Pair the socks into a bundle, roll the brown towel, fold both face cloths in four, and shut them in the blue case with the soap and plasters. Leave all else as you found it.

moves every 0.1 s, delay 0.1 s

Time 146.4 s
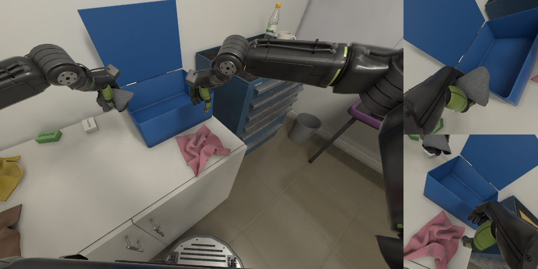C549 R500583357500600500441500580039t515520624i521575625m504574625r487575621l473577610e583532304 L425586362500600504509504400011t514464623i521438624m504438624r487440622l472439609e377543274 E503549

L511500547501483501500
L511501544501484501500
L509501539501485500500
L506503534501486500500e534499530
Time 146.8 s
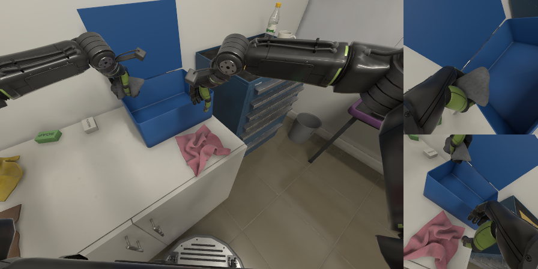C549 R500583357500600500441500580039t515520624i521575625m504574625r487575621l473577610e583532303 L429586382499600504533504406010t514463623i521438624m504438624r487440622l472439609e391539292 E503549

L503513528500488500500e531502525
L501523524500489500500
L500532518500491500500
L500535513500493500500
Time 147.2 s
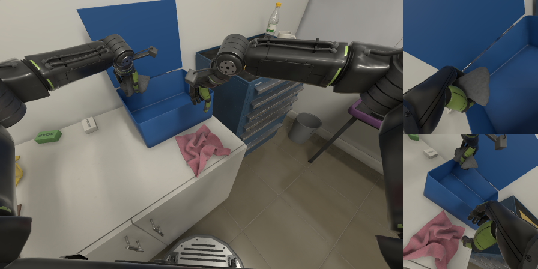C549 R499583357500600500441500580039t515520624i521575625m504574625r487575621l473577610e583532303 L430594395499600503549503413010t513463623i521438624m504438624r487440622l472439609e404540303 E503549

L500530508500495500500
L500521505500497500500
L500510502
hold
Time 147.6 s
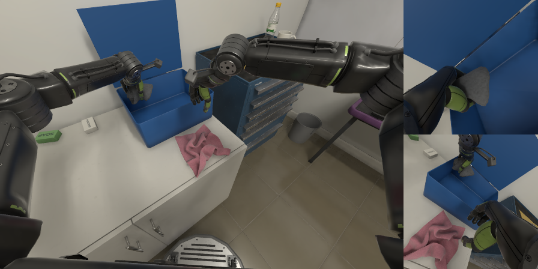C549 R499583357500600500441500580039t515520624i521575625m504574625r487575621l473577610e583532303 L430606398499600502554503416010t513463623i521438624m504438624r487440622l472439609e409547307 E503549

hold
hold
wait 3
L501498498500499500500
hold
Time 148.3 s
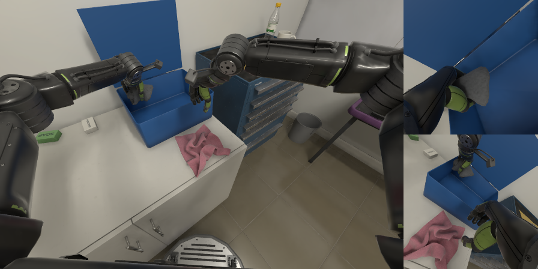C549 R499583357500600500441500580039t515520624i521575625m504574625r487575621l473577610e583532303 L430606398499600503555503416010t513463623i521438624m504438624r487440622l472439609e410547307 E503549

hold
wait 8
L500505501
L498512502
L497519503
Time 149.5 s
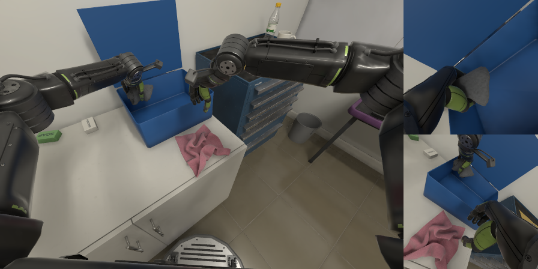C549 R499583357500600500441500580039t515520624i521575625m504574625r487575621l473577610e583532303 L430607399499600502555503417010t513463623i521438624m504438624r487440622l472439609e410548308 E503549

L497524505501500501500
L497528505e511514506
L498530504502499501500
L497531503502499501500
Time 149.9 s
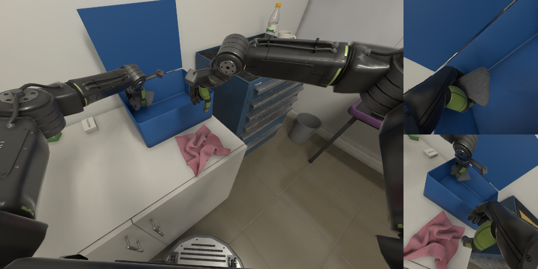C549 R499583357500600500441500580039t515520624i521575625m504574625r487575621l473577610e583532303 L428617401498600503555503416010t513463623i521438624m504438624r487440622l472439609e413553309 E503549

L498531502502500501500
L498528501
L499524501502500501500
L500518500
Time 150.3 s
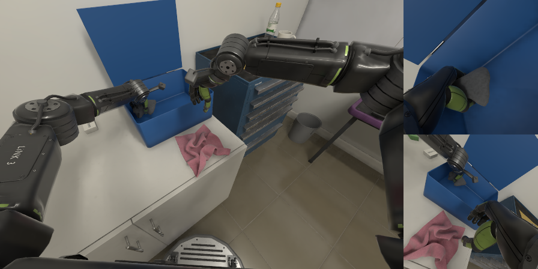C549 R499583357500600500441500580039t515520624i521575625m504574625r487575621l473577610e583531303 L426631403497600505555506417010t513463623i521438624m504438624r487440622l472439609e416561310 E503549

L500512499
L500505499
hold
hold
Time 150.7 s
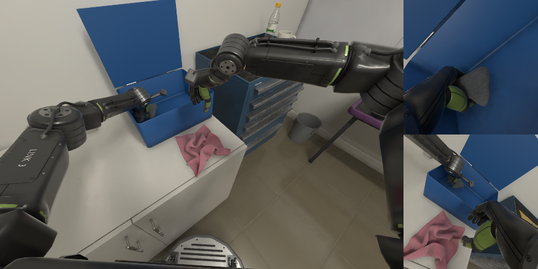C549 R499583357500600500441500580039t515520624i521575625m504574625r487575621l473577610e583531303 L426637403496600506555507417010t513463623i521438624m504438624r487440622l472439609e418565310 E503549

hold
hold
L501500499i500508498
L501503499t503492497i500505499m500501499r501499500l500498500
Lt502503500i500499500m500497500r501495500l500493501
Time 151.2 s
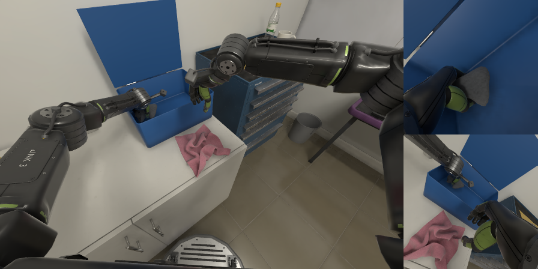C549 R499583357500600500441500580039t515520624i521575625m504574625r487575621l473577610e583531303 L426638403496600506555507417010t513463623i521438625m504438624r487440622l472439609e418565310 E503549

L500500498t502510502i500495501m500494501r500492500l500491500
Lt501511502i500494501r500493500l500493500
Lt501509501i500495500
L501498499t500506500r500499500
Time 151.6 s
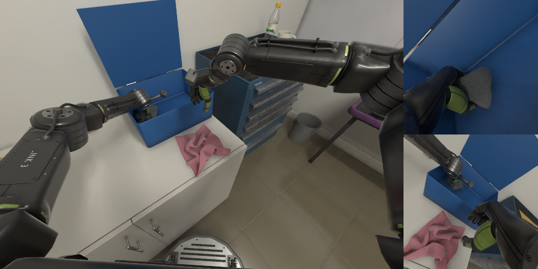C549 R499583357500600500441500580039t515520624i521575625m504574625r487575621l473577610e583532303 L426639403496600506555507417027t515474625i521432626m504432625r487431622l472430609e418566310 E503549

Lt500501500
Lt500498500i500501500
Lt500501500i500498500m500497500r500497500l500496500
hold
hold
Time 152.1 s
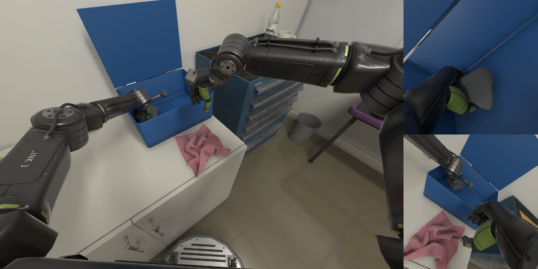C549 R499583357500600500441500580039t515520624i521575625m504574625r487575621l473577610e583532303 L426639403496600506555507417030t515476625i521430625m504431625r487430622l472429609e419566310 E503549

Lm500499500
Lt500503500i500497500m500496500r500497500l500497500
hold
hold
hold
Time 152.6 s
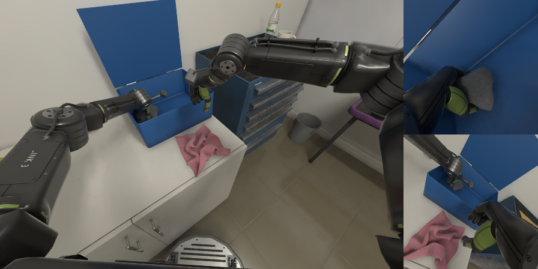C549 R499583357500600500441500580039t515520624i521575625m504574625r487575621l473577610e583532303 L426639403496600506555507417039t515480625i521426625m504426625r487426622l472424609e419566310 E503549

Lt500504500i500497500m500497500r500496500l500496500
Lm500497500
hold
hold
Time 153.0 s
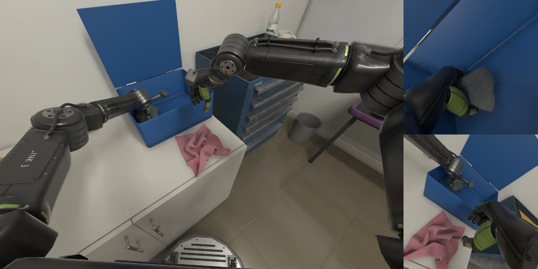C549 R499583357500600500441500580039t515520624i521575625m504574625r487575621l473577610e583532303 L426639403496600506555507417047t515484625i521423625m504422625r487422622l472420609e419566310 E503549

Lt500503500i500496500m500496500r500497500l500497500
hold
hold
hold
Lt501504500i500497500m500497500r500496500l501497500
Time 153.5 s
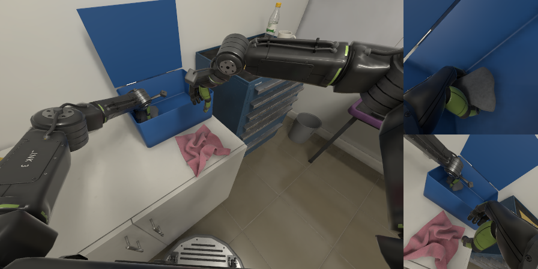C549 R499583357500600500441500580039t515520624i521575625m504574625r487575621l473577610e583532303 L426639403496600506555507417053t514487625i521419625m504419625r487419622l472417609e419566310 E503549

hold
Ll500497500
Lt500502500l500499500
Lt500504500i500496500m500496500r500497500
Lt500505500
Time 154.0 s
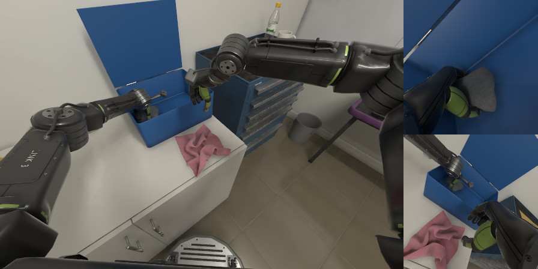C549 R499583357500600500441500580039t515520624i521575625m504574625r487575621l473577610e583532303 L426639403496600506555507417059t515490625i521416625m504416625r487415622l472413609e419566310 E503549

hold
hold
Lt500505499i499497500m500497500r500496500l500494499
Lt500505499
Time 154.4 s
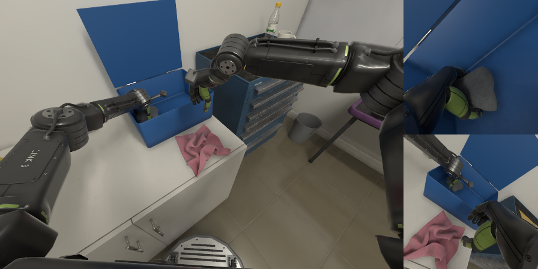C549 R499583357500600500441500580039t515520624i521575625m504574625r487575621l473577610e583532303 L426639403496600506555507417067t515495625i521413625m504412625r487412622l472413609e419566310 E503549

Lt500503500
Lt500500501i500499500
Lt500502500i500496500m500496500r500496500l500497499
Lt500502500
hold
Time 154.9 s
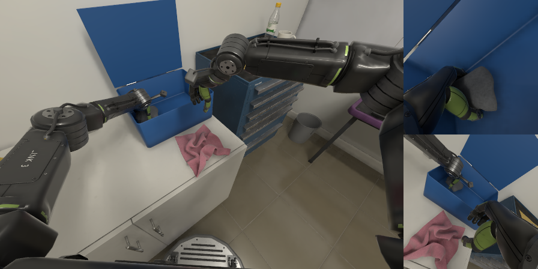C549 R499583357500600500441500580039t515520624i521575625m504574625r487575621l473577610e583532303 L426639403496600506555507417077t515499624i521408625m504408625r487407622l472406607e419566310 E503549

hold
Lt500503500i500497500m500497500r500497499l500497499
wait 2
Li500499500
Lt500503500i500496500m500496500r500497500l500496498
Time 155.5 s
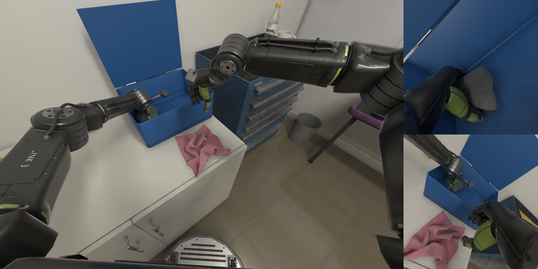C549 R499583357500600500441500580039t515520624i521575625m504574625r487575621l473577610e583532303 L426639403496600506555507417085t515503624i521404625m504403625r487403621l472403606e419566310 E503549

hold
hold
Lt500501500
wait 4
L500498498
hold
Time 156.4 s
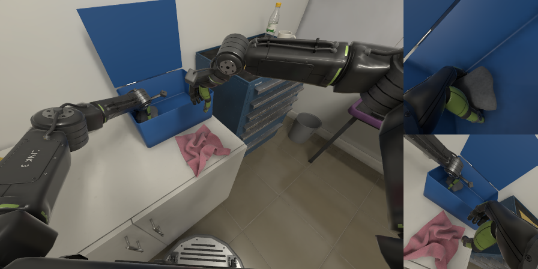C549 R499583357500600500441500580039t515520624i521575625m504574625r487575621l473577610e583532303 L426639403496600506555507417092t515507624i521400625m504400625r487400621l473400605e419566310 E503549

hold
hold
L501491498t500501500i500499500m500498500r500498500l500498499
L501482498t500503500i500496500m500496500r500495500l499497498e497488500
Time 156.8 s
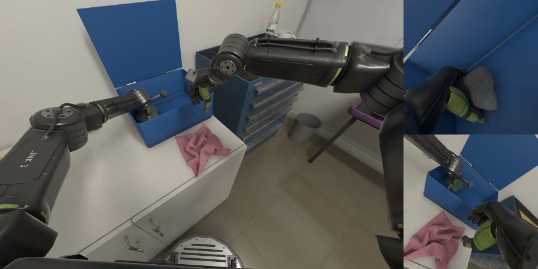C549 R499583357500600500441500580039t515520624i521575625m504574625r487575621l473577610e583531303 L426638403496600506555507417092t515507624i521399625m504400625r487400621l473400605e418566310 E503549

L502473498
L502467497t500502500
L502462495
L503459495
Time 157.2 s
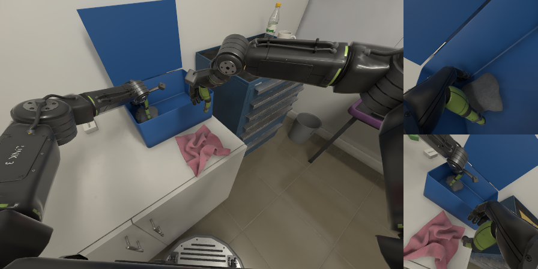C549 R499583357500600500441500580039t515520624i521575625m504574625r487575621l473577610e583532303 L426627402496600507555508417096t515510624i521397625m503396626r487395621l472400605e415560310 E503549

L504459494500500501500
L505459492e494479497
L505460491e494478496
L504461489e493480495
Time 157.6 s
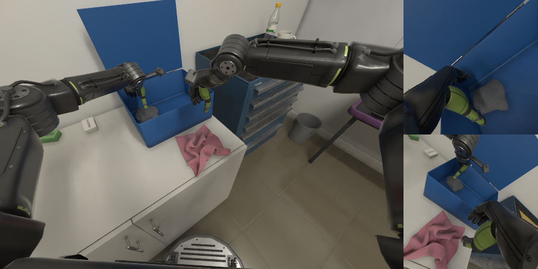C549 R499583357500600500441500580039t515520624i521575625m504574625r487575621l473577610e583532303 L428610400495600507555508417096t515510623i521398625m503396626r487395621l472400605e410551308 E503549

L503463486499501499500e491482494
L503464483499502499500
L501468481499503499500
L500473480498503499500
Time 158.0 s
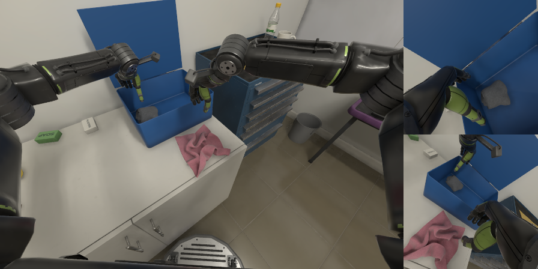C549 R499583357500600500441500580039t515520624i521575625m504574625r487575621l473577610e583532303 L429594394497600506554507416096t515510624i521398625m503396626r487395621l472400605e405542304 E503549

L500480484
L501486488499501500500
L501492493499501500500
hold
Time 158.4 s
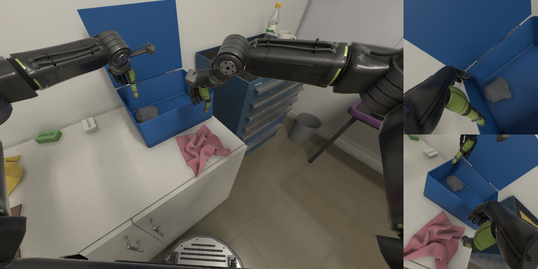C549 R499583357500600500441500580039t515520624i521575625m504574625r487575621l473577610e583532303 L429587388497600505551505414096t515510624i521398625m503396626r487395621l472400605e400538300 E503549

hold
hold
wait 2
R504499500 L506496491l500496498
R507499502501499500500 L511494483499500500500t500501500i500498499m501499500r501499500
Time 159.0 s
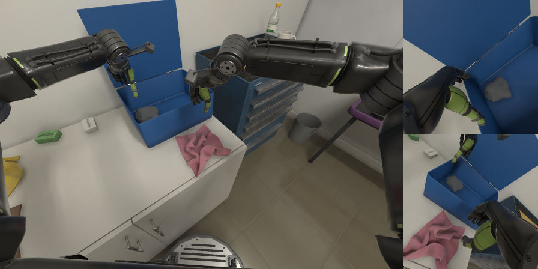C549 R499583357500600500441500580039t515520624i521575625m504574625r487575621l473577610e583532303 L429587388498600504551505414096t515510624i521398625m503396626r487395621l472400605e400538300 E503549

R511499503501498501500 L515491475499501499500e494491493
R513499504500497501500 L519490468499501499500t500502500i500497499m500498500r500499500l500498499e493491492
R515499505500497500500 L523489463498500499500
R515498506500497500500 L525490462498500499500
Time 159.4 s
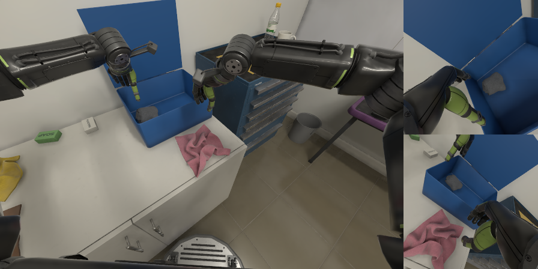C549 R503583359500600500438500579039t515520624i521575625m504574625r487575621l473577610e586533302 L435584378499600503550503414096t515511623i521399626m504395626r488394621l472396603e397535297 E503549

R515499506500497500500 L527492463498500499500
R515499507500496500500 L529494463
R515499506500496500500 L530496464e506491502
R515499505500496500500i500499500r500499500 L531499464
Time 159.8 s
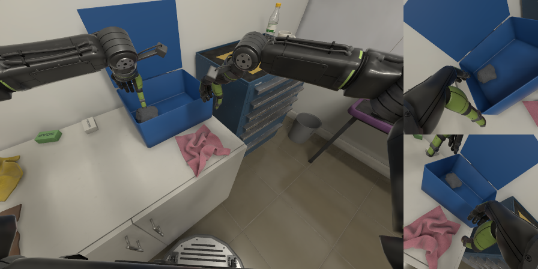C549 R509583362500600500434500575039t515520624i521575625m504574625r487575621l473577610e589535302 L446581363500600501551501414096t515512623i521396625m504394626r487394621l472396602e396533296 E503549

R515499505500497500500 L532500464
R515499505500496500500i499500500l499499500 L532500465
R515499505500496500500i500499500 L533502465
R514499505500496500500i500500501r500499500 L533503466
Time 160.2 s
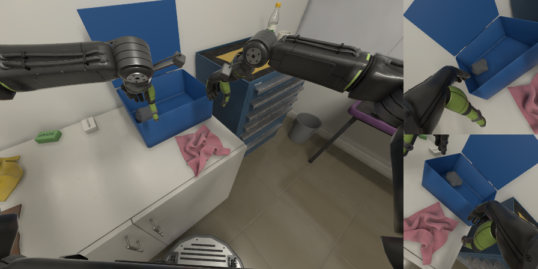C549 R515583365500600500430500571039t515520624i521574625m504574625r487574621l473577610e592538301 L459581348500600501551501414096t515512623i521396625m504394626r487394621l472396602e400530298 E503549

R514499505500496500500t501505500i500498500m500499500 L533504467e526491513
R514499505500496500500t500500501i500499500m501500500l500499500 L533505467e529482510
R513500504500497500500t500504500i500497499m500498500 L531506470e531479508
R510499503501497500500t500499500i500500499m500499500 L527505475e530479505
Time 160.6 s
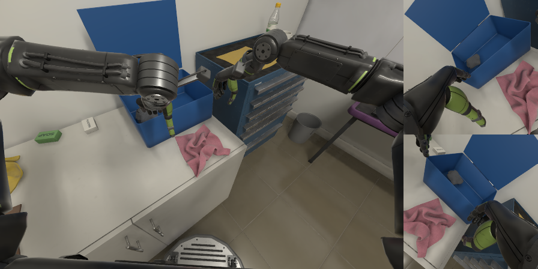C549 R522583368500600500426500567036t515522624i521573625m504573625r487573621l472576610e595540300 L473583333500600501551501414096t515512623i521396625m504394626r487394621l472396602e411525303 E503549

R507498502501497500500i500501500 L520504481e523486504
R505499501 L513503487e516495504
L507502493e508500503
Ri500499500
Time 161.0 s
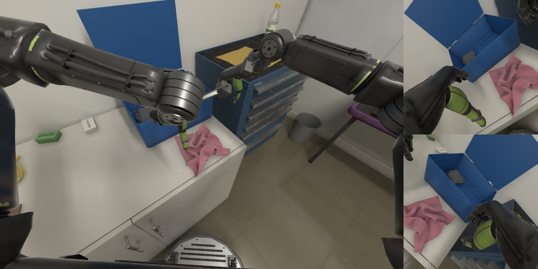C549 R525583369499600501423499564036t515522624i521573625m504572625r488573621l472575610e595541299 L482585325499600501551501414096t515512623i521396625m504394626r487394621l472396602e421519305 E503549

Ri500499500
hold
hold
L500499499500501500500
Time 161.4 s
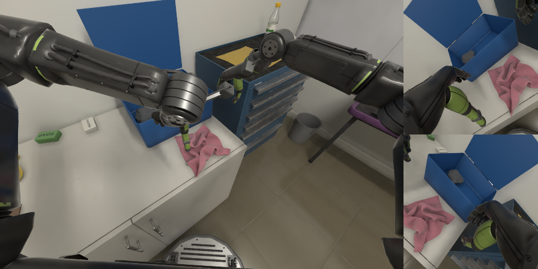C549 R525583369499600501423499564036t515521624i521572625m504572625r488573621l472575610e596541299 L483586325500600500551500414096t515512623i521396625m504394626r487394621l472396602e422519305 E503549

hold
R499499498
hold
R499499499
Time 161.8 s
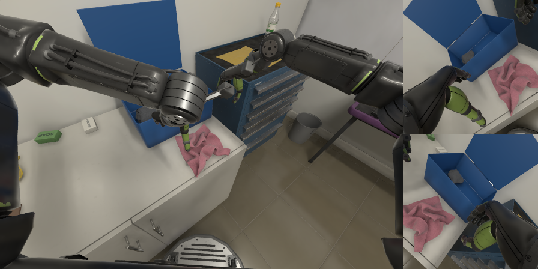C549 R525583369499600501423499564036t515521624i521572625m504572625r487573621l472575610e596541299 L483586325500600500550500413096t515512623i521396625m504394626r487394621l472396602e422519305 E503549

hold
L499499499
hold
hold
Li500498499
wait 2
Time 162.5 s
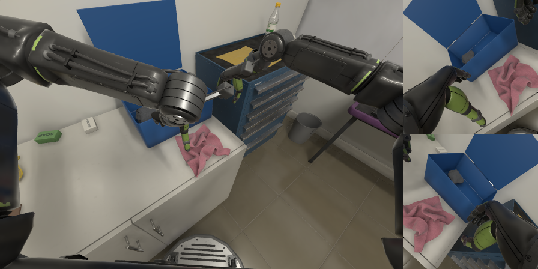C549 R525583369500600501423499564036t515521624i521572625m504572625r487573621l472575610e595541299 L483586325500600500550500413096t515512623i521397625m504394626r487394621l472396602e422519305 E503549

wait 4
B500500502
B500500508
B500500518
B500500528
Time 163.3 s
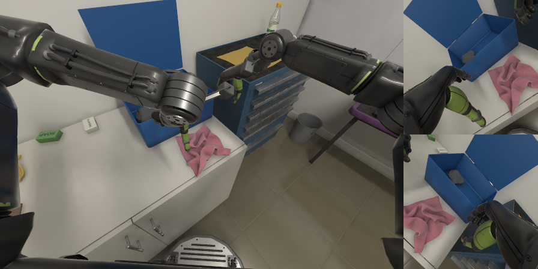C549 R525583369499600501423499564036t515521624i521572625m504572625r488573621l472575610e595541299 L483586325500600500550500413096t515512623i521398625m504394626r487394621l472396602e422519305 E503549

B500500536
B500500544
B500500552
B500500560
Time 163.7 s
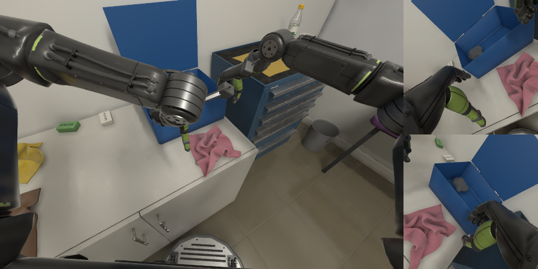C549 R525583369499600501423499564036t515521624i521572625m504572625r488573621l472575610e595541299 L483586325500600500550500413096t515512623i521398625m504394626r487394621l472396602e422519305 E503549

B500500566
B500500571
B500500574
B500500578
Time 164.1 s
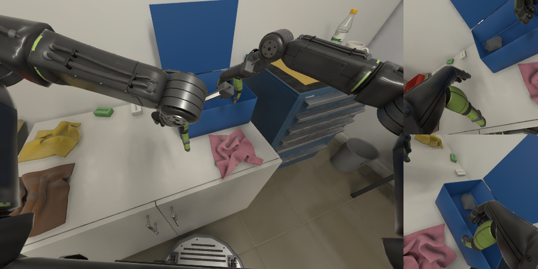C549 R525583369499600501423499564036t515521624i521572625m504572625r487573621l472575610e595541299 L483586325500600500550500413096t515512623i521398625m504394626r487394621l472396602e422519305 E503549

B500500581
B500500582
B500500581
B500500580
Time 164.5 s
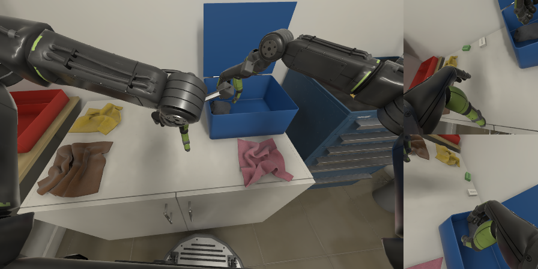C549 R525583369500600501423499564036t515521624i521572625m504572625r487573621l472575610e595541299 L483586325500600500550500413096t515512623i521398625m504394626r487394621l472396602e422519305 E503549

B500500578
B500500574
B500500570
B500500565
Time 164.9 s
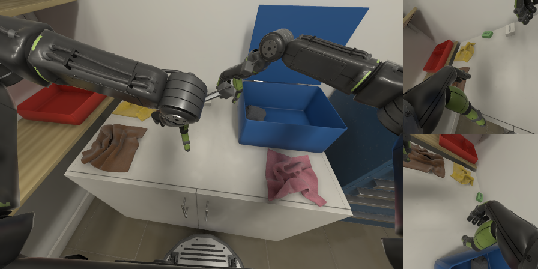C549 R525583369500600501423499564036t515521624i521572625m504572625r487573621l472575610e596541299 L483586325500600500550500413096t515512623i521398625m504394626r487394621l472396602e422519305 E503549

B500500559
B500500552
B500500544
B500500535
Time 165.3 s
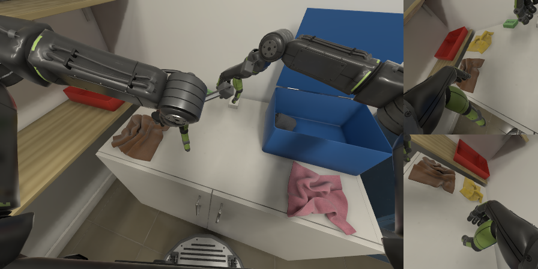C549 R525583369500600501423499564036t515521624i521572625m504572625r487573621l472575610e596541299 L483586325500600500550500413096t515512623i521398625m504394626r487394621l472396602e422519305 E503549

B500500526
B500500517
B500500508
B502506502
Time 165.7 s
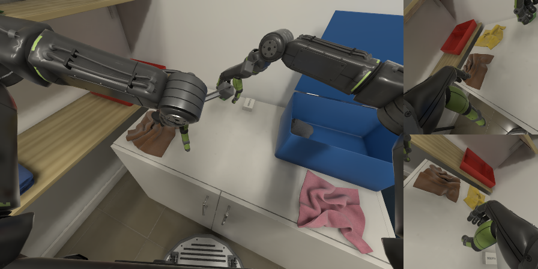C549 R525583369500600501423499564036t515521624i521572625m504572625r487573621l472575610e596541299 L483586325500600500550500413096t515512623i521398625m504394626r487394621l472396602e422519305 E503549

B507518500
B512531499
B517543500
B520551500
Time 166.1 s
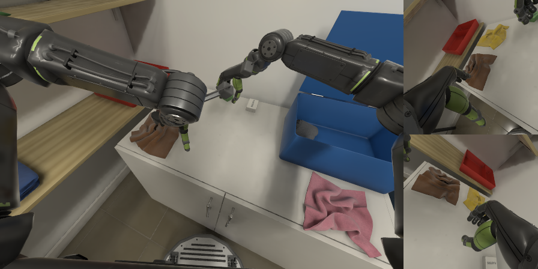C549 R524583370499600501423498564036t515521624i521572625m504572625r487573621l472575610e592541301 L482585325499600500550501413096t515512623i521398625m504394626r487394621l472396602e419519306 E503549

B521554500
B520552500
B518546500
B514535500
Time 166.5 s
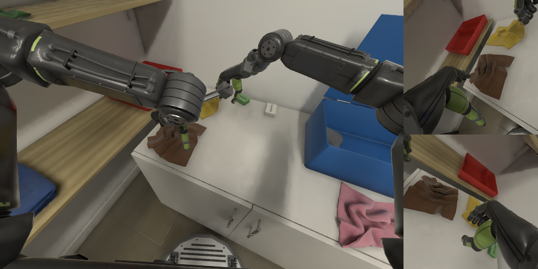C549 R525583369500600500423500564036t515521624i521572625m504572625r487573621l472575610e597541299 L483586325500600500550500414096t515512623i521398625m504394626r487394621l472396602e423519305 E503549

B508522500
B503509500
hold
hold
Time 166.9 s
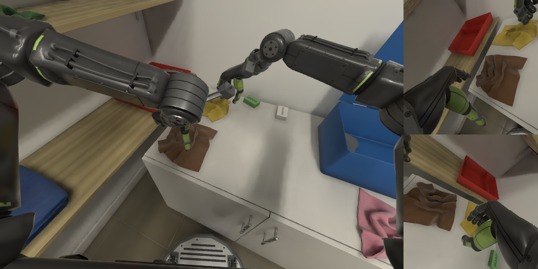C549 R526583368500600500423500564036t515521624i521572625m504572625r487573621l472575610e598541298 L484586324500600500550500413096t515512623i521398625m504394626r487394621l472396602e425519304 E503549

hold
hold
hold
hold
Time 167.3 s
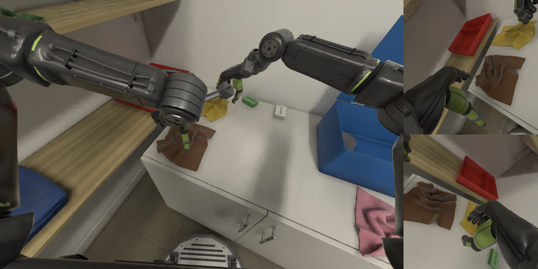C549 R525583369499600501423499564036t515521624i521572625m504572625r487573621l472575610e595541300 L483585325499600500550500413096t515512623i521398625m504394626r487394621l472396602e422519305 E503549

hold
hold
hold
R498501500r500499500 L501501500500499500500t500499501i500498500m500501500r500501500
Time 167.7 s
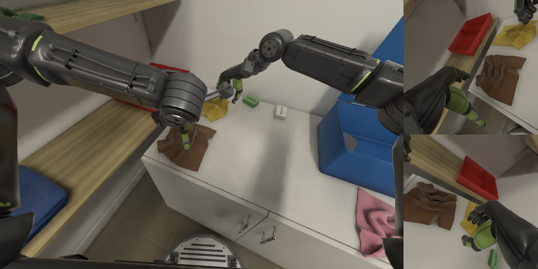C549 R525583369500600501423499564036t515521624i521572625m504572625r487573621l472575610e595541299 L483586325500600500550500413096t515512623i521397625m504394626r487394621l472396602e422519305 E503549

R497504500500499500500t500501500 L503504501500498500500t500496501i500501500m500504499r500504500l500502501
R496508500 L505507501500497500500t500492502m500501500
R495509501500498500500l500499500 L506509501500497500500t500494501i500504500m500504500r500505500l500502501
R494511502i500499500m500499500 L507511502500497500500t500494502i500504501m500502500l500503502
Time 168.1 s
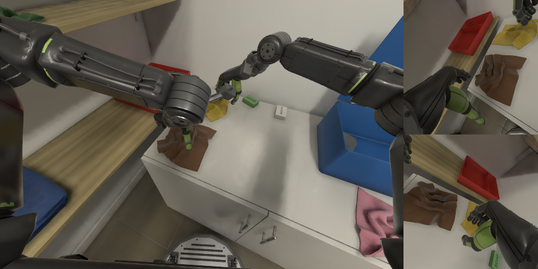C549 R524585369499600500423499564035t515522624i521572625m504572625r488573621l472575610e595542300 L484588325500600500552500415096t515508624i521398625m504397625r487397621l472398603e425520307 E503549

R493513502500498500500m500499500r500499500 L507512502500496499500t501488503i500507502m500505501r500505500l500505503
R494514501500498500500t500505500i500498500m500499500 L507513502501496499500t500499500i500504500m500505500r500504500l500501501
R494514501500498500500t500501500i500499500l500499500 L507514502501496500500m500505500r500506500l500503501
R494515501 L507514501500496500500m500504500l500504502
